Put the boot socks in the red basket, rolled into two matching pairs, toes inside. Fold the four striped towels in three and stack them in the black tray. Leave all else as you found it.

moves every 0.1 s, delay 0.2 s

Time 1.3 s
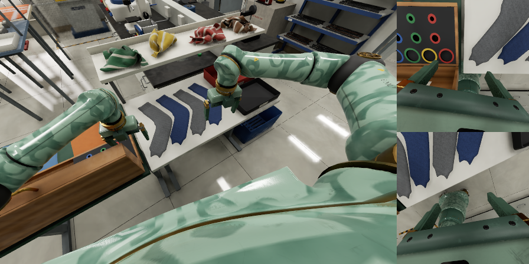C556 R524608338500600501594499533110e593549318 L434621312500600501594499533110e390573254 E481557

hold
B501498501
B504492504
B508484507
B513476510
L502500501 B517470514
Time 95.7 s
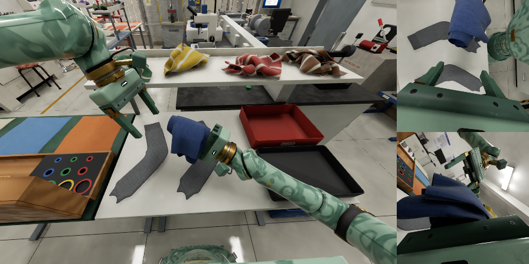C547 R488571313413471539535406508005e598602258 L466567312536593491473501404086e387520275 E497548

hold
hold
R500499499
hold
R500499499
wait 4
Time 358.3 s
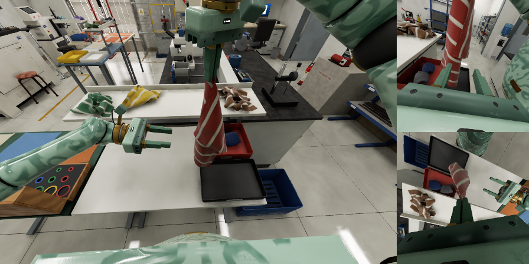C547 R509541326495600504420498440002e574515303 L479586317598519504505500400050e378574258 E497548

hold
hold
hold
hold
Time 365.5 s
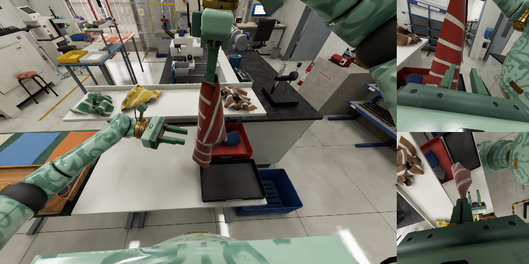C547 R509541326495600505487504401002e575514303 L491588319598509485485500401035e395588268 E497548

hold
hold
hold
hold
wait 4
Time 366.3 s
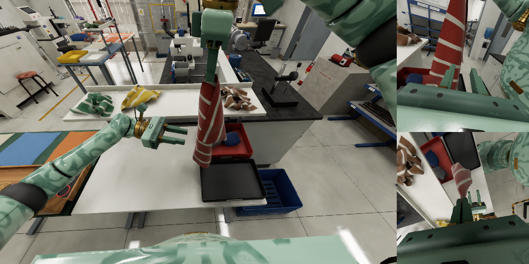C547 R509541326495600505487504401002e575514303 L491588319598509485485500401035e395588268 E497548

hold
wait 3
L502499499498500500500
L504499498495500501500
L509499496491499502500
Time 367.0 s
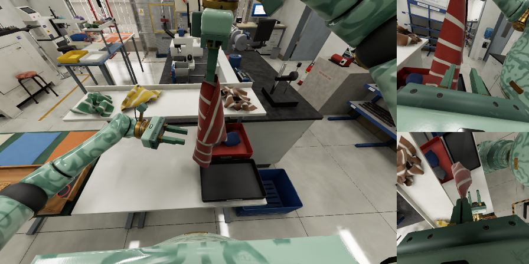C547 R509541326495600505487504401002e575514303 L491588319598509485485500401035e395588268 E497548

L512499495487499502500
L514499494485499502500
L514499494484498502500
L513499495489498502500
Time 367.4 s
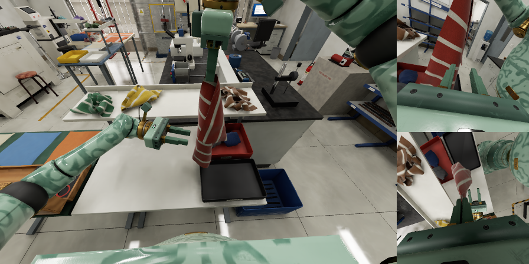C547 R509541326495600505487504401002e575514303 L494588318598509485486488402035e395587269 E497548

L512500496494499501500
L511500497
L510500496
L509500496
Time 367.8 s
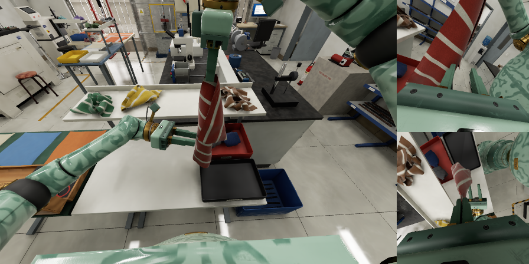C547 R509541326495600505487504401002e575514303 L499587316598509485488471405035e397587270 E497548

L508500495
L508500495
L507500495
L506500496
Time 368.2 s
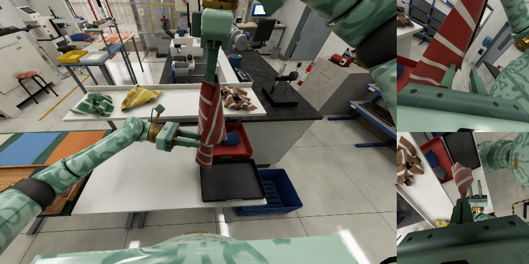C547 R509541326495600505487504401002e575514303 L503588314598509485488471405035e398588271 E497548

hold
L502500499
hold
hold
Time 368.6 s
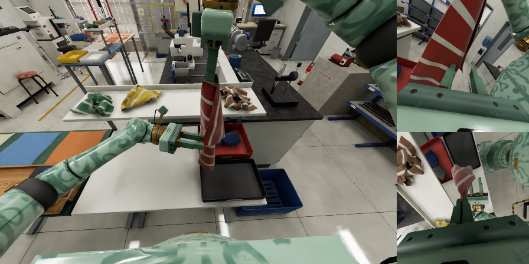C547 R509541326495600505487504401002e574514303 L506588313598509485488471405035e399589271 E497548

hold
hold
hold
hold
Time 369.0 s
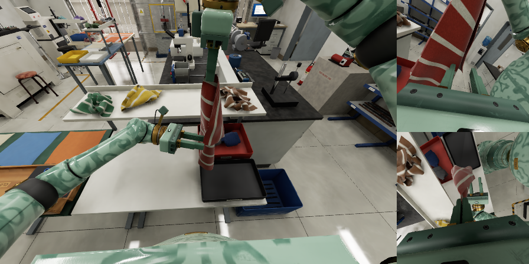C547 R509541326495600505487504401002e575514303 L506588313598509485488471405035e399589271 E497548

hold
hold
hold
hold
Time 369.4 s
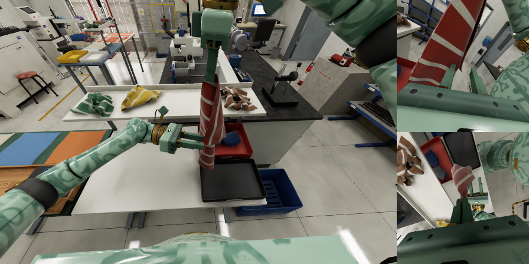C547 R509541326495600505487504401002e575514303 L506588313598509485488471405035e399589271 E497548

hold
hold
hold
hold
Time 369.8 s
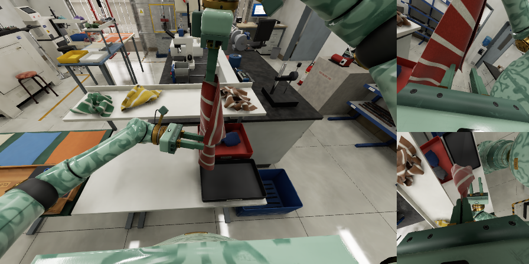C547 R509541326495600505487504401002e575514303 L506588313598509485488471405035e399589271 E497548

hold
hold
hold
L501500499500500500491
L501500498500500500483
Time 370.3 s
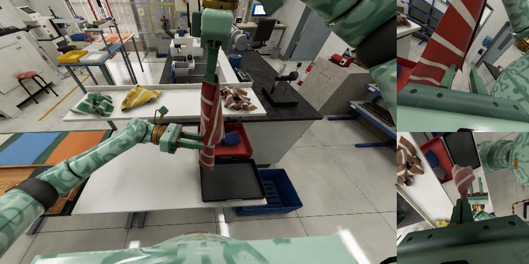C547 R509541326495600505487504401002e575514303 L506588313598509485488471405035e399589271 E497548

L502501497
L502501498500500500494
L502501499
L502500499
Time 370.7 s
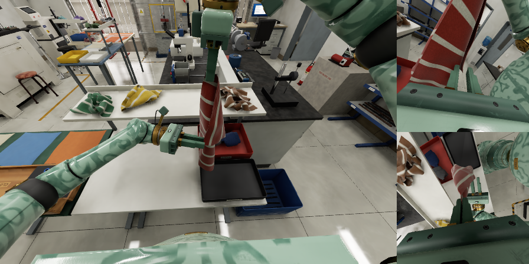C547 R509541326495600505487504401002e575514303 L506588312598509485488471405018e399589271 E497548

L501500499
hold
hold
hold
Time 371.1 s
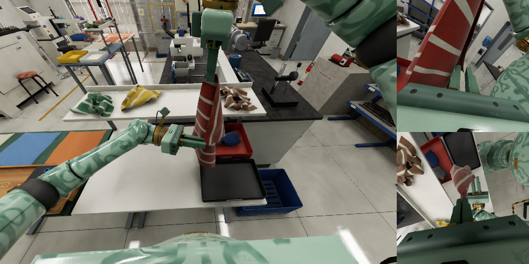C547 R509541326495600505487504401002e574514303 L507589312598509485488471405012e400590271 E497548

hold
hold
hold
hold
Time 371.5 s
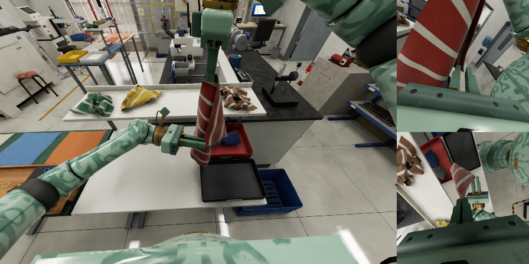C547 R509541326495600505487504401002e575514303 L507589312598509485488471405012e400590271 E497548

hold
hold
hold
hold
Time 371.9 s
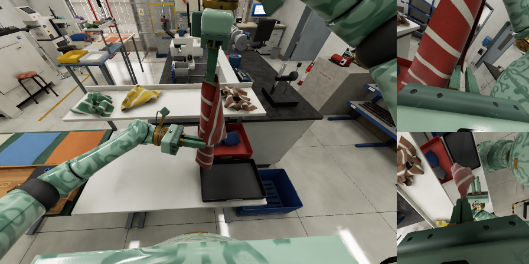C547 R509541326495600505487504401002e575514303 L507589312598509485488471405012e400590271 E497548

hold
hold
hold
hold
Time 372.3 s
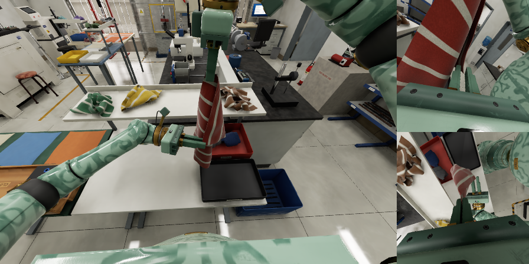C547 R509541326495600505487504401002e575514303 L507589312598509485488471405012e400590271 E497548

hold
hold
hold
hold
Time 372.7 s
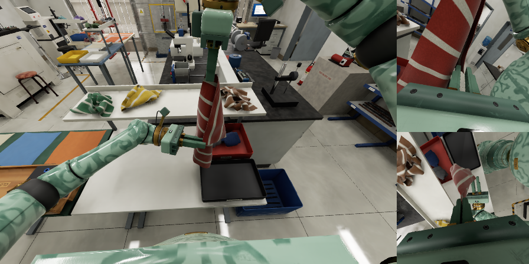C547 R509541326495600505487504401002e575514303 L507589312598509485488471405012e400590271 E497548

hold
hold
hold
hold
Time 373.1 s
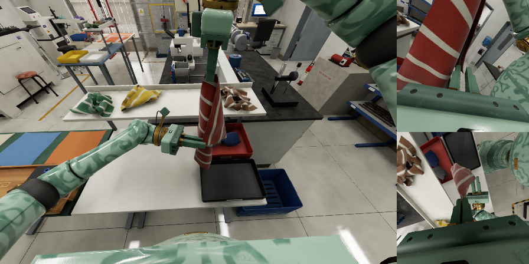C547 R509541326495600505487504401002e575514303 L507589312598509485488471405012e400590271 E497548

hold
hold
hold
hold
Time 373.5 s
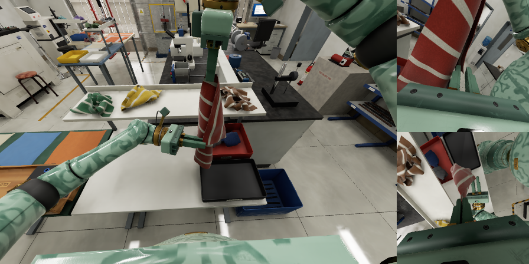C547 R509541326495600505487504401002e575514303 L507589312598509485488471405012e400590271 E497548

hold
hold
hold
L502501500
L504502501
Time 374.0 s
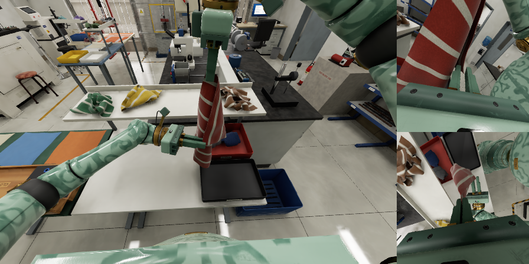C547 R509541326495600505487504401002e575514303 L507589312598509485488471405012e400590271 E497548

L505502501
L505501501500500500488
L504500500
hold
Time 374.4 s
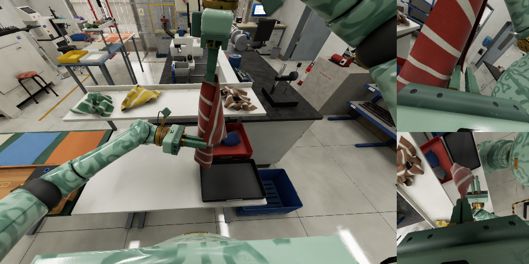C547 R509541326495600505487504401002e575514303 L508589312598509485488471405012e401590271 E497548

hold
hold
hold
hold
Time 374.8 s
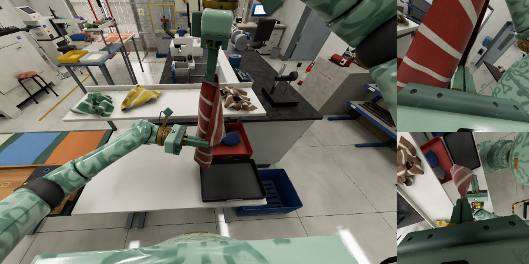C547 R509541326495600505487504401002e575514303 L509589313598509485488471405001e402590272 E497548

hold
hold
hold
hold
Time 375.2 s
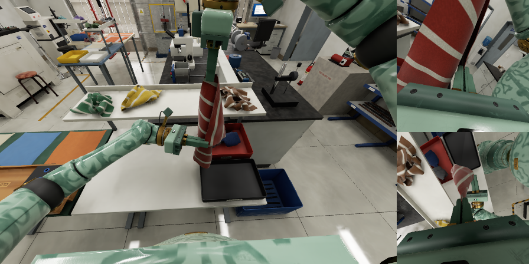C547 R509541326495600505487504401002e575514303 L509589313598509485488471405001e402590272 E497548

hold
hold
hold
hold
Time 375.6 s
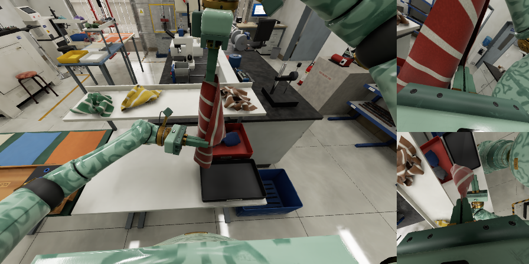C547 R509541326495600505487504401002e575514303 L509589313598509485488471405001e402590272 E497548

hold
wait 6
R501500499500502500500 L499499499501500501500
R502500499500506501500 L498498499501500502500
R504501498500511502500 L496496499502500504500
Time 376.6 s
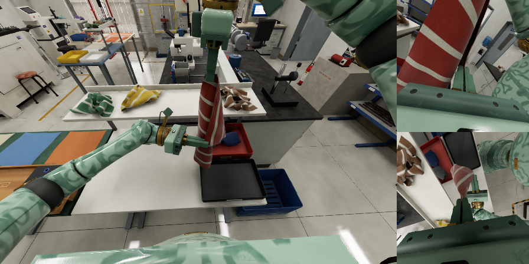C547 R509541326495600505487504401002e575514303 L509589313598509485488471405001e402590272 E497548

R505501498499514503500 L494494499502499505500e489485505
R507502498498517503500 L492494500502499506500
R507502498498518503500 L491494500503499507500
R507502498499519503500 L491493500503500507500
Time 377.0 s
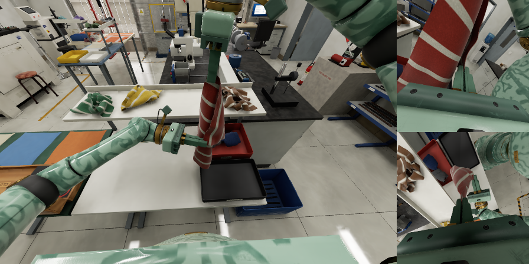C547 R510542326493600505473503404002e577514302 L508588312598514486490473404001e399587273 E497548

R506501498499519503500 L491493499503500507500
R507502498499518503500 L491493499503499507500
R507502498498518503500 L492493499503499507500
R507502498498519503500 L492493499503499507500
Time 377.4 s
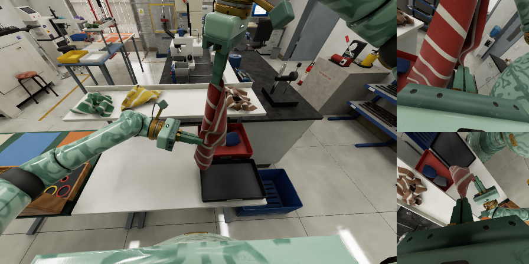C547 R513543325489599505448499415002e582513300 L504586312596525487494476403001e394580274 E497548

R507502498499519503500 L491493500503500507500
R507502498499519503500 L491493500503500507500
R507502498499518503500 L491494499503499507500
R507502499499518503500 L492494499503499507500
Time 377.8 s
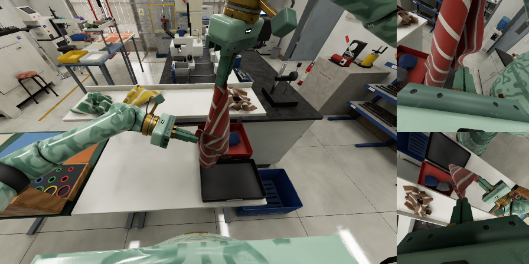C547 R516544325486599507425494435002e589512298 L500582312593536490497480402001e390572276 E497548

R507502499498519503500 L493493500503499507500
R507503498497519504500 L494493501503499507500
R508504498497518504500 L495493502503499507500
R508504498497518504500 L496493502503500507500
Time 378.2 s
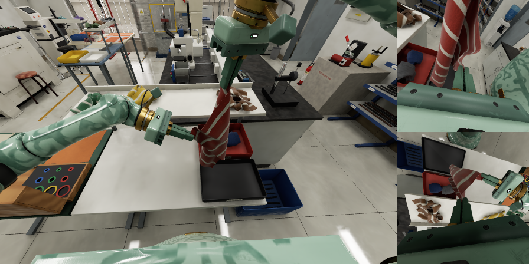C547 R519545324484598509412490455002e592512296 L497580312589545493500484401001e388567277 E497548

R509504498497518504500 L497493502503500507500
R508504498496518504500 L497493502503499507500
R508504498496518504500 L497493502503499507500
R508504498497518504500 L497493502503499507500
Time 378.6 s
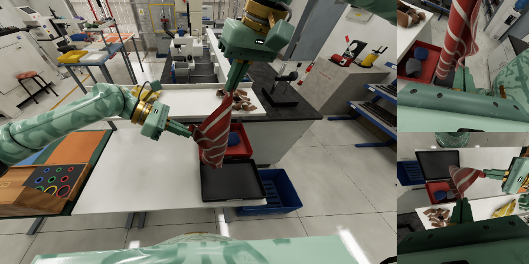C547 R522547324480598510404482480002e598512293 L495578313584554496503488401001e387561279 E497548

R508505498497518504500 L497493502503499507500
R509505498496518504500 L496493502503499507500
R509504498496518504500 L496493502503499507500
R508504498497518503500 L497492502503500507500
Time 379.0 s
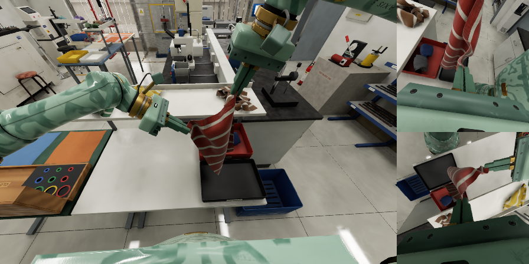C547 R526550323476597510404475511002e604513290 L493575314578563500506493400001e388554281 E497548

R508504499497518503500e511498491 L497492502503500507500
R508504499497518504500e512499490 L497493502503499507500
R508505498496518504500e511501491 L497493501503499507500
R508505498496518504500e510502492 L498494501503499507500
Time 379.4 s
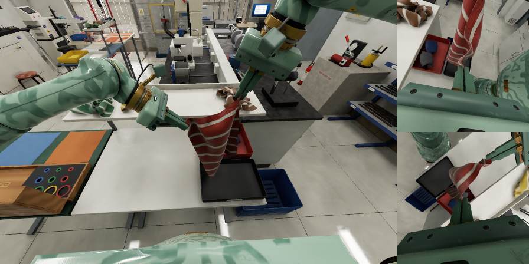C547 R529551323474596512410472534002e607513287 L492572315572570503506498400001e389549283 E497548

R507505498495517505500e509503493 L499494502503499507500
R506506498495517505500e509503493 L500495502503499507500
R506507498494517505500 L501494501503499507500
R505506498494517504500 L501494501503499507500
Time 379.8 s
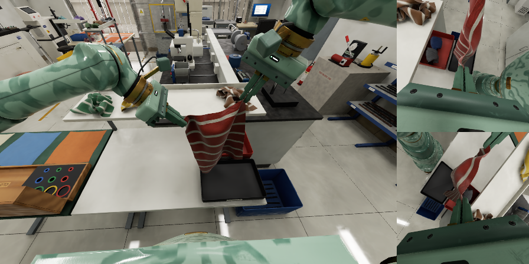C547 R532554322471595514424469557002e612514284 L491570316564576507508503400001e390544285 E497548

R505506498494518504500 L501495501503500507500
R505506498495518505500 L501495501503500507500
R506505498495517505500 L501495501503499507500
R506506498495517505500 L501494501503499507500
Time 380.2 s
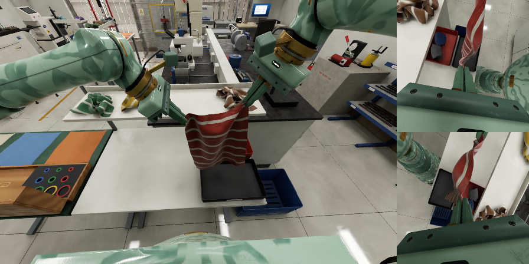C547 R534557321468594513444470577002e615515281 L491567317556582511508508401001e394538288 E497548

R506506498495517505500 L501494501503499506500
R505506498495517504500 L501494501503499506500
R505506498494518504500 L500494501503499507500
R505506498494517504500 L500495501503499507500
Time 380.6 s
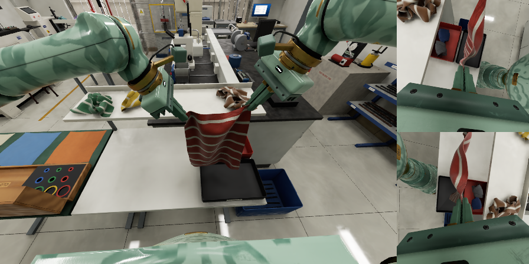C547 R537559321465592515467473590002e619517278 L492565317547587515509513401001e397532290 E497548

R505505499495515504500 L501495501503500506500
R504503499497511503500 L501496501502500504500
R503502499498508502500 L500497501501500503500
R501501499499504501500
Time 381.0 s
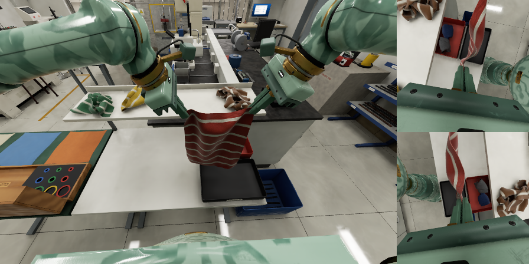C547 R539562320463591517492479597002e621519275 L492563318539590520508518402001e401526291 E497548

hold
L500500499
hold
hold
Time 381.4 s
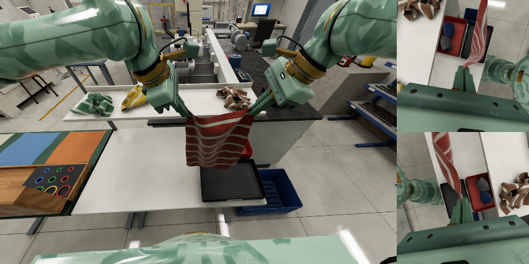C547 R540563320462591518500481598002e622519274 L492563318536591520508519402001e402525291 E497548

hold
hold
hold
hold
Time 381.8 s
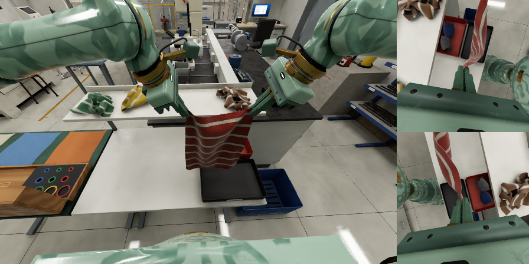C547 R540563320462591518499481598002e622519274 L492563318536591520508519402001e402525291 E497548

hold
hold
hold
hold
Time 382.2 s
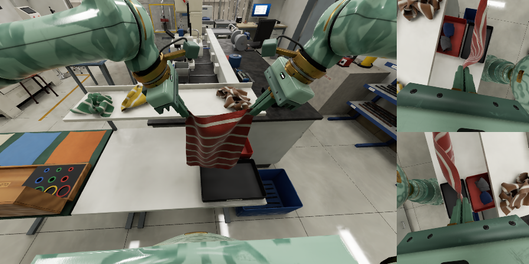C547 R540563320462591518499481598002e622519274 L492563318536591520508519402001e402525291 E497548

hold
hold
hold
hold
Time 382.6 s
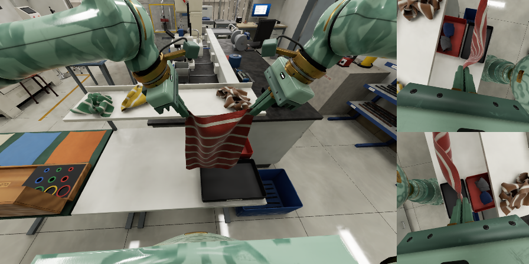C547 R540563320462591518499481598002e622519274 L492563318536591520508519402001e402525291 E497548

hold
hold
hold
hold
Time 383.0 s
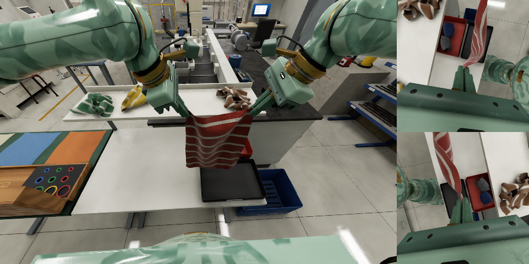C547 R540563320462591518499481598002e622519274 L492563318536591520508519402001e402525291 E497548

hold
R501500500 L499499500
R502500500 L498499500
R503499500 L497500499
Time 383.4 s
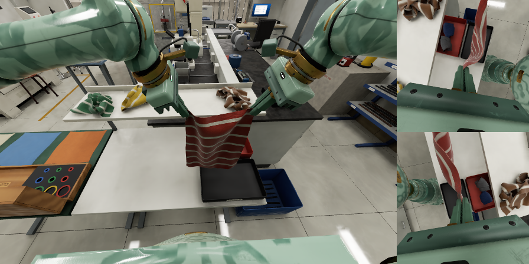C547 R540563320462591518499481598002e622519274 L492563318536591520508519402001e402525291 E497548

R503499499 L497500499
hold
hold
hold
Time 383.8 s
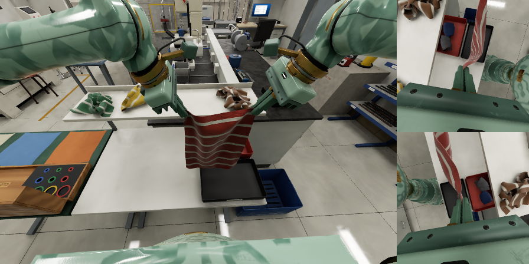C547 R541563320462591518499481598002e623520273 L491563318536591520508519402001e401525291 E497548

hold
hold
R501500500 L499499499
hold
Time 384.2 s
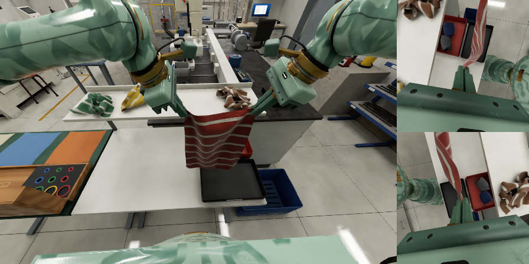C547 R541563320462591518499481598002e623520273 L491563318536591520508519402001e401525291 E497548

R502499500 L498500499
hold
hold
R500500499
